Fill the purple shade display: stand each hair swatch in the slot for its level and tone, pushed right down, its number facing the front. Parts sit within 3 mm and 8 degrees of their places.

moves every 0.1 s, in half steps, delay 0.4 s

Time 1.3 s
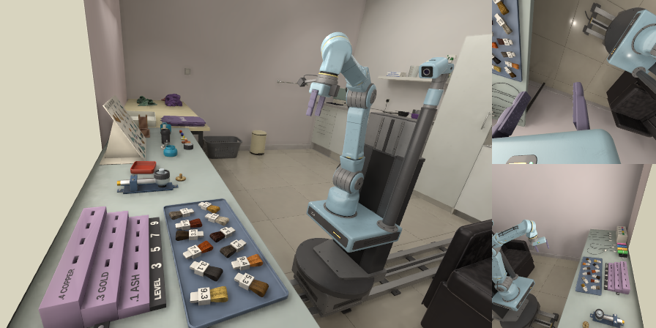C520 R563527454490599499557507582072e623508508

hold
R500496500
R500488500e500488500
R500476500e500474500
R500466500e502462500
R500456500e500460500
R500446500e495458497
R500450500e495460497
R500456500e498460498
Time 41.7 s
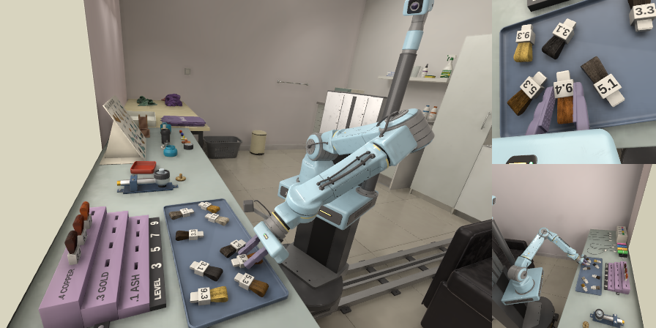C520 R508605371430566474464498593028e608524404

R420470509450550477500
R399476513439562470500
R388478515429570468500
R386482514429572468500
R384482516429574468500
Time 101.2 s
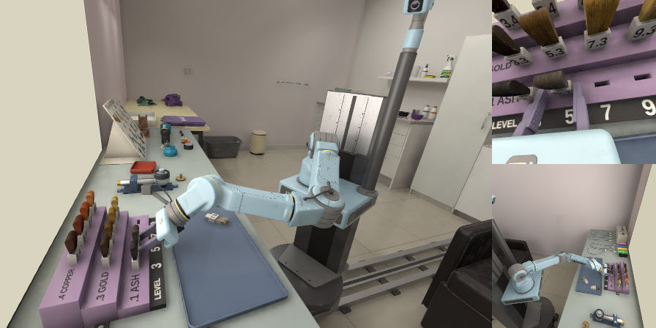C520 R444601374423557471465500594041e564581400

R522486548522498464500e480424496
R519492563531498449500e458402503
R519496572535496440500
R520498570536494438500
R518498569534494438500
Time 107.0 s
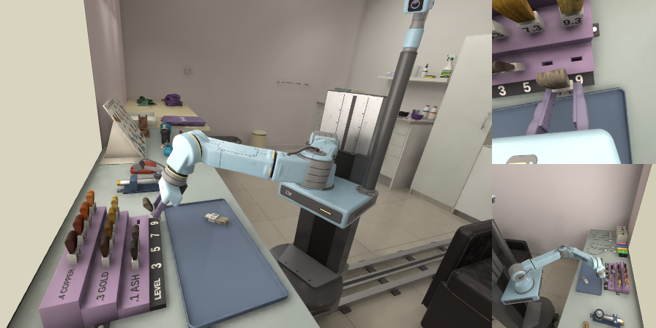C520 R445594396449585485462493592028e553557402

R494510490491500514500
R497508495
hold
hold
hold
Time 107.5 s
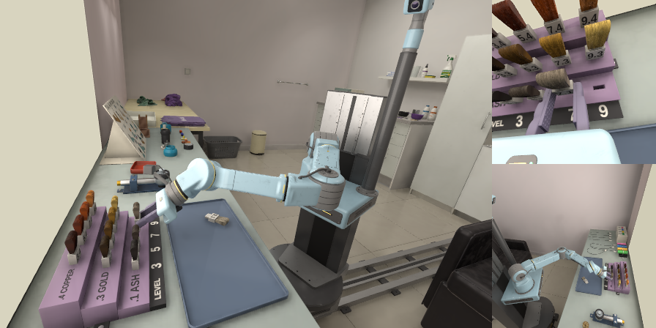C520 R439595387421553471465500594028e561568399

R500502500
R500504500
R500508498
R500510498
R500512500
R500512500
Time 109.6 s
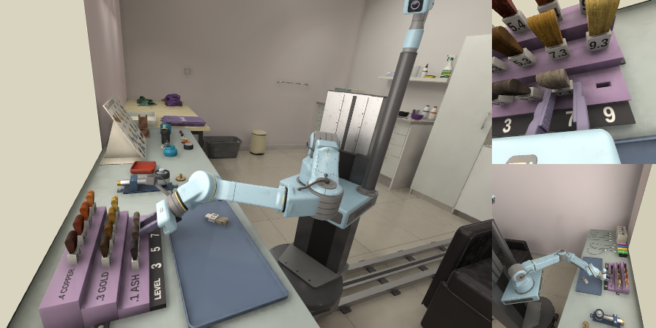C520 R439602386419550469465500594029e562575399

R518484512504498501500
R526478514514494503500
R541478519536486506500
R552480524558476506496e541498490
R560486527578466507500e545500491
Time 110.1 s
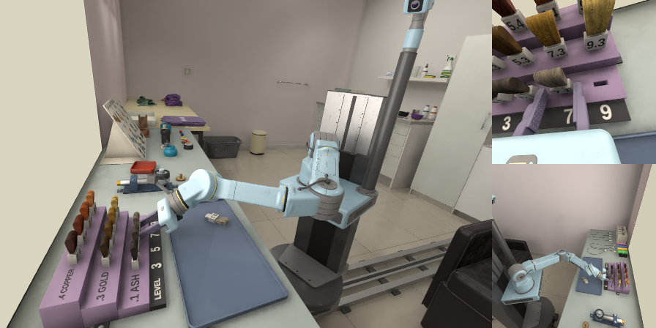C520 R439601388419551470465500594041e563575399

R559492529593456506500e542500493
R560494527598450501500
R558498527597446496500
R556500526596442492500
R555502528594440490500
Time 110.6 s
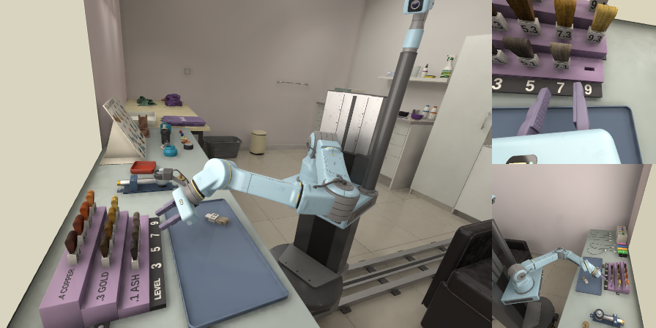C520 R451595393422558478450462578037e572573397

R555500528589436484500e536464495
R557500529589432478500e531456497
R554502526583434475500
R552504524577436474500
R542510521563446475500
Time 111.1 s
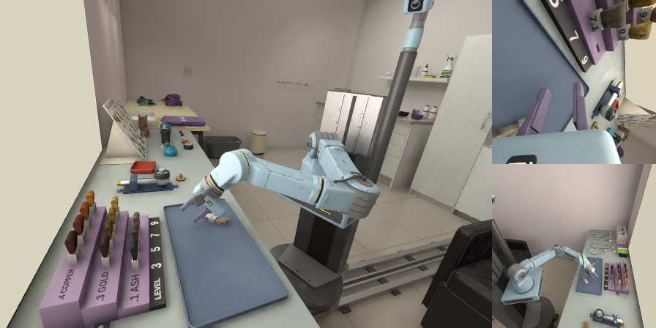C520 R467594401431573498428431490037e583568395

R535514516548456478500
R522516511530470484500
R513512505517484489500e502496500
R504508501507494495500
hold
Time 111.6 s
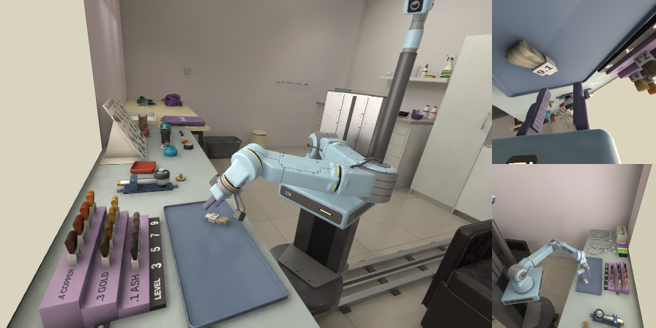C520 R481595407445581518449483416037e591556395

hold
R500510500500500500500
R500520502
R500528502
R502532500
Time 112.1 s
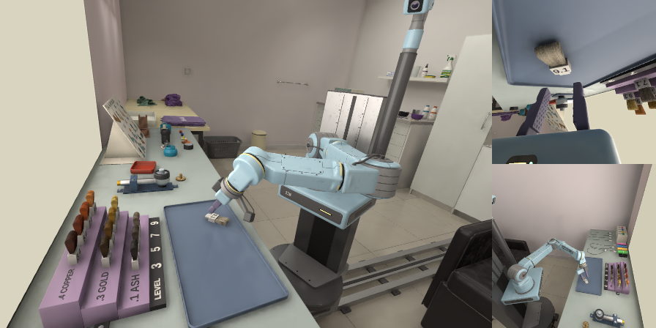C520 R484598409449583522461501408037e593554395

R502530498
R500524500
R500514500500498500500
R500506500
hold
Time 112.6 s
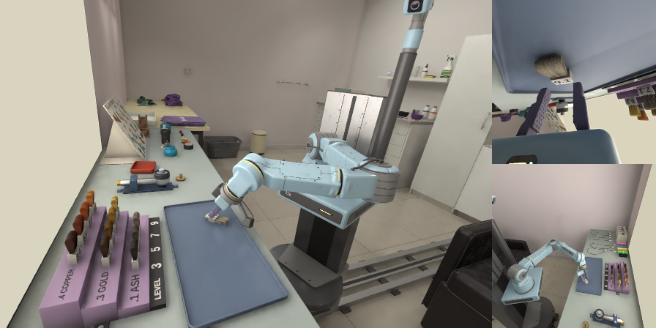C520 R484603409449583522461501408037e593557395

hold
R500500500500500500483
hold
hold
hold
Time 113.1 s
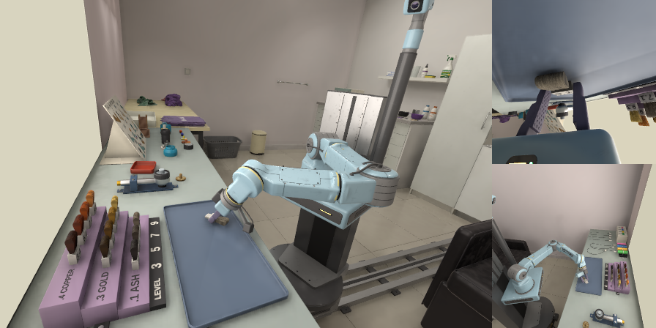C520 R485607409449583522462501407037e593560394

hold
hold
hold
hold
R500492500
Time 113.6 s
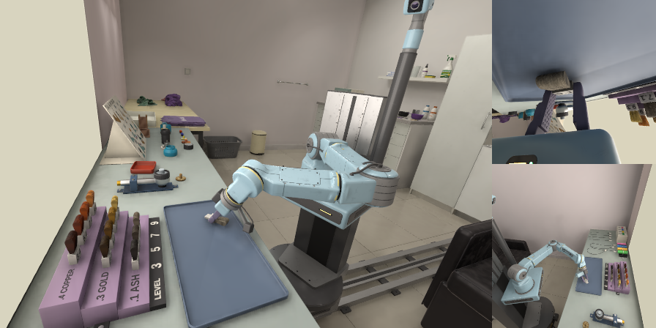C520 R485607409449583522462501407028e593560394

R500484500
R498474500502496498500e500488500
R492468498506488499500e496478501
R482466496515468497500e491462502
R472466496526448495500
R462470494534430495500
R459480493540422496500e467442509
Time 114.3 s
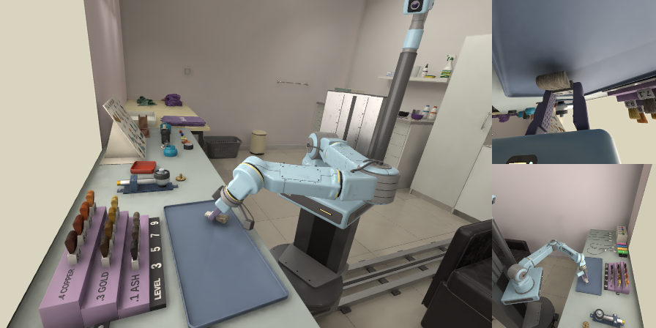C520 R484603409449583522463502407028e593558394

R457486493543420499500e469452510
R459494491543422501500e467456511
R459496491542422503500e459436520
R456498495544424503500e443402535
R458496495546426506500e427382554
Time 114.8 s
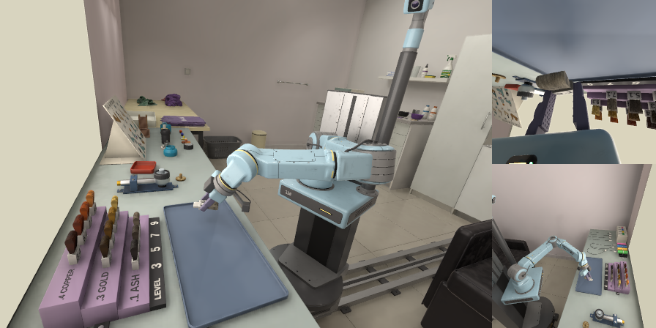C520 R476596407443581514515527405028e587544396

R459496491547426510500e426396560
R459496491547426510500
R459498493549428511500
R458496495550430515500
R459494491552428517500
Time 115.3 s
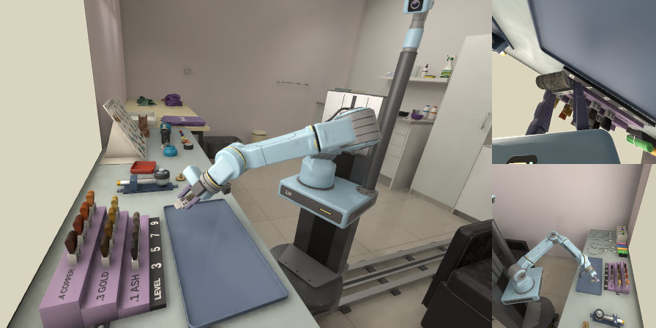C520 R465595406436577503568558455028e573522404

R455494490557426518500
R451496489562422524500
R451498489564420526500
R450496493564424528500
R453500492563428530500
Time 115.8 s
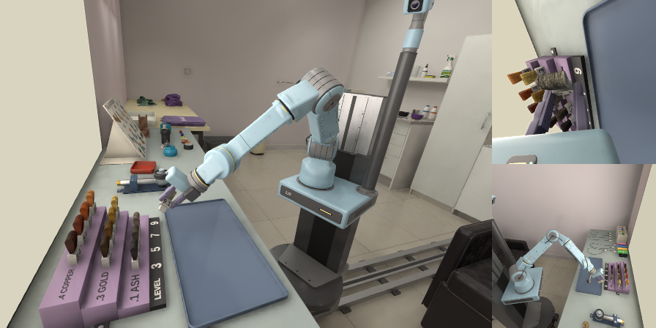C520 R454594403430570491564568535028e550504423

R457506491559434529500
R462510494551446527500
R472514496538460523500e484526490
R484514497524476513500e493522486
R492512498513488507500e498516489
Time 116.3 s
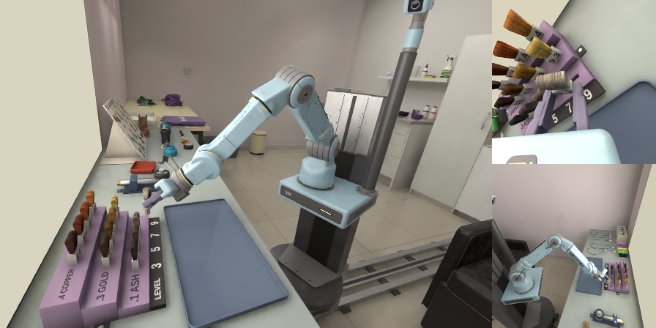C520 R440593400425562478500534594028e535505432

Re502510492
hold
hold
hold
R500502500
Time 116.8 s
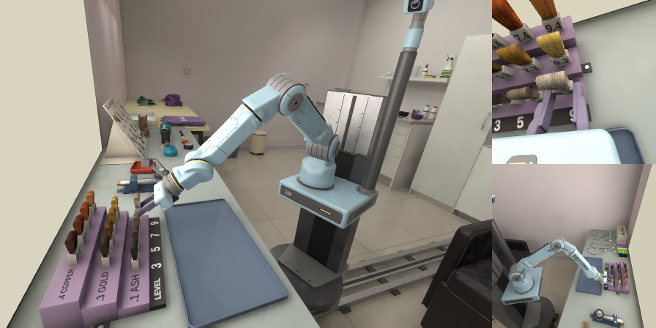C520 R434596399423557471465501594028e531511431

R502504498
R503508497500498500500e504506493
R501510496e502510490
R500510498e502510490
R500510500
R500512500
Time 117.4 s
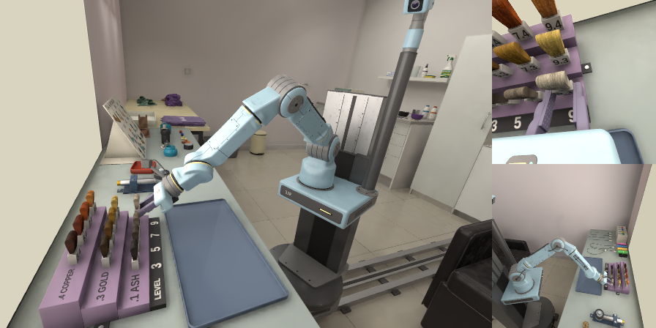C520 R434596399423557471465500594028e531511430

R500512500
R500512500
R500512500
R500512500
R500512500
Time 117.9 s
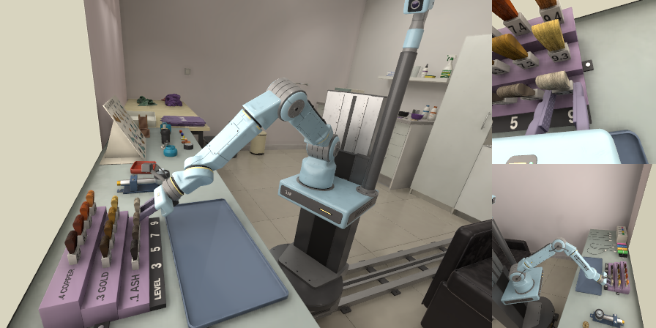C520 R434599399423557470464500593028e532514428

R500510500
R500510500500500498500
hold
hold
R500506500500500498513
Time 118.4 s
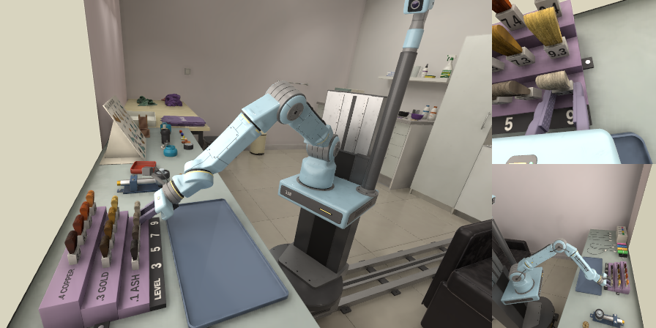C520 R434602399423556470464501593028e531516428

R500502500
hold
R500496500
R503494507
R506488511
R514476511
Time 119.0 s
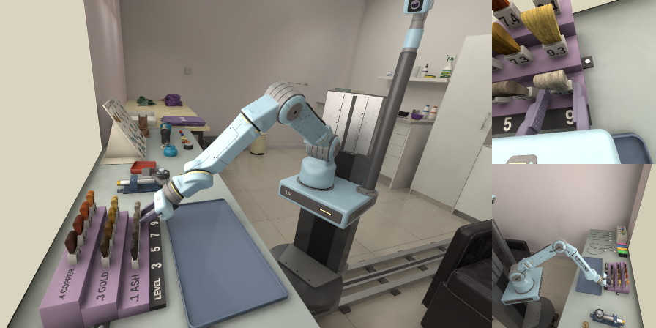C520 R434602399424557470464501593041e531516428

R524466511
R532458513
R535452516
R537450516
R538450514500502500531
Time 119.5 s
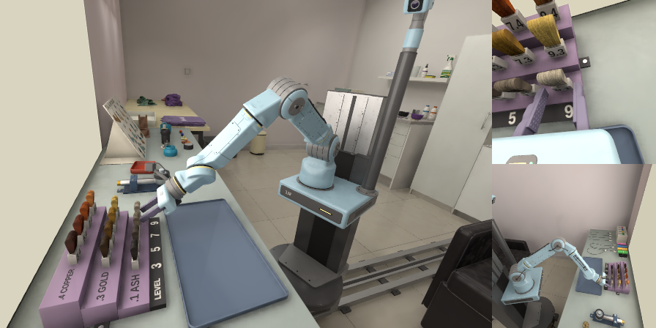C520 R436598401424557470464501593041e532512429

R534456513
R528464510
R519474508
R511484504
hold
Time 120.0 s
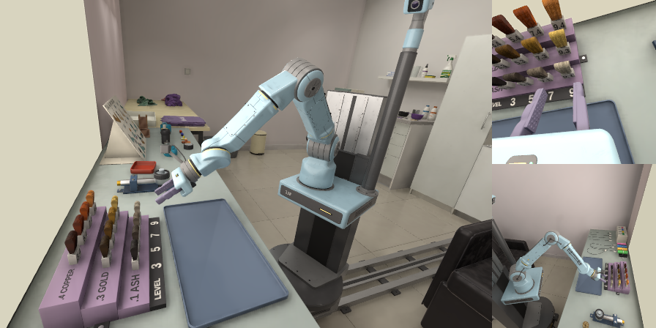C520 R446585405423557470464501593048e542499432

hold
hold
hold
hold
hold
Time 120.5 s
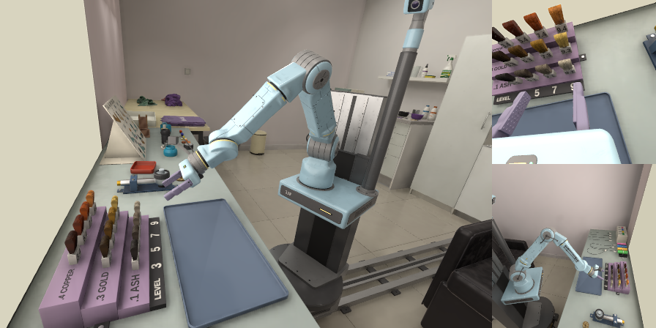C520 R450580406423557470465501593072e547493435

hold
hold
hold
hold
hold
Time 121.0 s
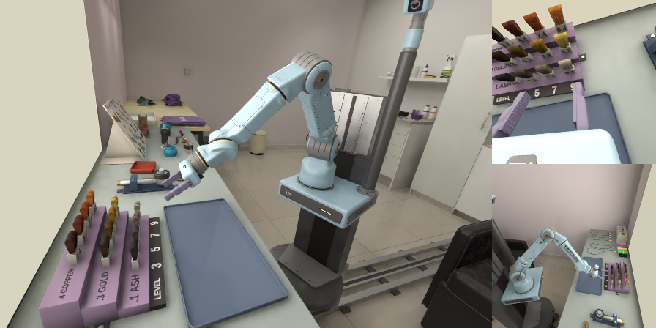C520 R450580406423557470465501593072e547493435

hold
hold
hold
hold
hold
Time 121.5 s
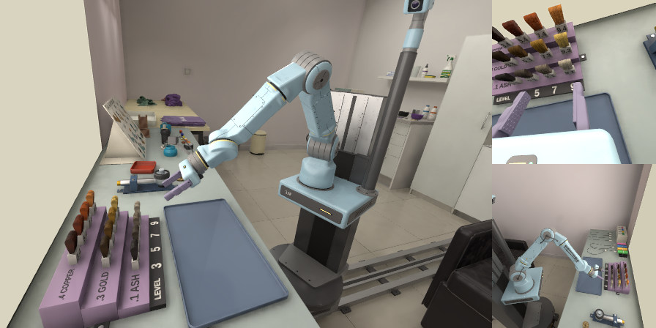C520 R450580406423557470465501593072e547493435

done
